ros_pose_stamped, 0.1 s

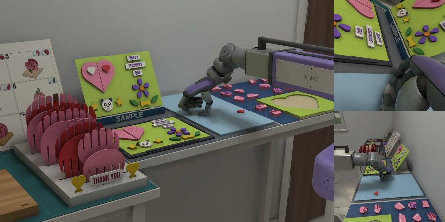R 674 -94 -2, 0 -1 -100, 83 55 -1, 3, tips 18 31 104, 18 64 104, 7 34 82, -8 30 74, -18 31 66. Base. Camera -303 1308 601, 58 -75 -33, -78 -62 2
pose: {position: {x: 0.6738, y: -0.0939, z: -0.0015}, orientation: {x: 0.473, y: 0.881, z: -0.003, w: 0.000}}
gripper: {position: 0.0032}
thumb: {thumb_x: 0.0177, thumb_y: 0.0306, thumb_z: 0.1040}
index: {index_x: 0.0184, index_y: 0.0638, index_z: 0.1040}
middle: {middle_x: 0.0067, middle_y: 0.0338, middle_z: 0.0819}
ring: {ring_x: -0.0084, ring_y: 0.0304, ring_z: 0.0740}
little: {little_x: -0.0177, little_y: 0.0312, little_z: 0.0657}
base: {forward: 0.0000, left: 0.0000, turn_left: 0.000}

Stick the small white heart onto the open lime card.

pose: {position: {x: 0.6732, y: -0.0941, z: -0.0011}, orientation: {x: 0.473, y: 0.881, z: -0.003, w: 0.000}}
gripper: {position: 0.0000}
thumb: {thumb_x: 0.0177, thumb_y: 0.0351, thumb_z: 0.1020}
index: {index_x: 0.0182, index_y: 0.0604, index_z: 0.1033}
middle: {middle_x: 0.0067, middle_y: 0.0336, middle_z: 0.0788}
ring: {ring_x: -0.0084, ring_y: 0.0294, ring_z: 0.0699}
little: {little_x: -0.0168, little_y: 0.0313, little_z: 0.0642}
base: {forward: -0.0001, left: 0.0001, turn_left: 0.000}
